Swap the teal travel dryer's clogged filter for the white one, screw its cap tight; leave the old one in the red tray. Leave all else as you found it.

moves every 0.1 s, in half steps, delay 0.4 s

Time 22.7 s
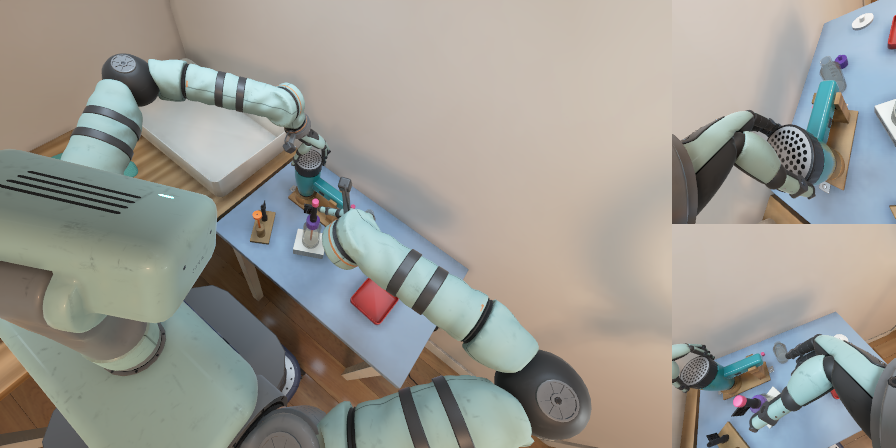C561 R518633336455565561588543519060t513490603i513587604m505537563e566587252 L499659391484598491416482449073t513503605i518417606m503418605e413597380

L496498499500392500500
L496498499501392502500
L496498499501392502500t501482501i499509502m500507500
L495498498500392500500t500498500i500501500m500501500
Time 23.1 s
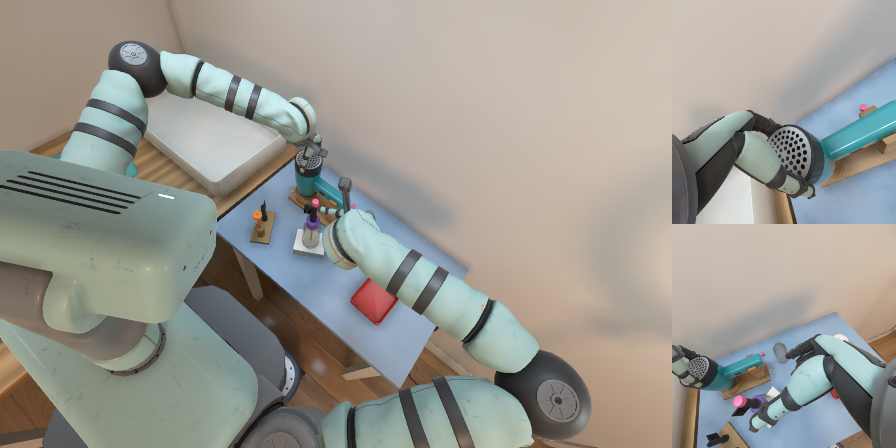C561 R518633336455565561588543519060t513490603i513587604m505537563e566587252 L499659392497598483479482404073t513503605i518417606m503418605e425588376

L497498497500414500500t500501500i500499500m500499500
L499498496500456500500t500500501i500499500m500498500
Lt501500501i500498500m500497500
Lt501500500i500498499m500497500
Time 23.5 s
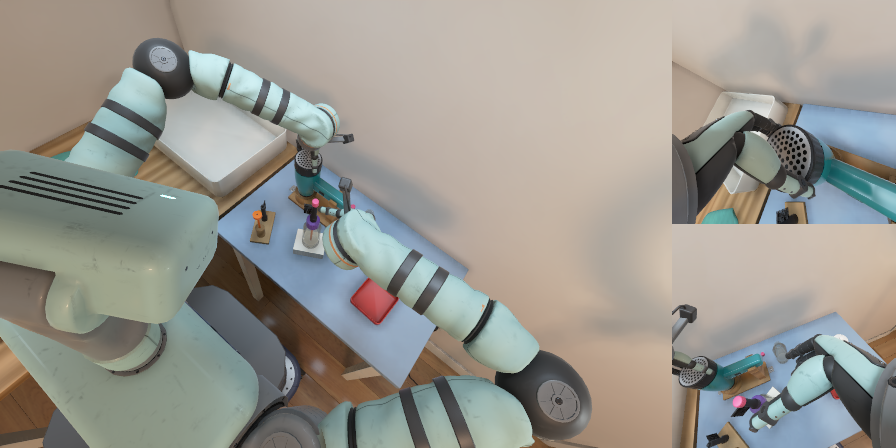C561 R518633336455565561588543519060t513490603i513587604m505537563e566587252 L498659392510599486556483419074t513504604i518417606m503419605e440584368

Lt502506498i500489495m500491498
Lt502508497i499490495m500491498
Lt501507497i499494497
Lt500503498i499500500m501497499
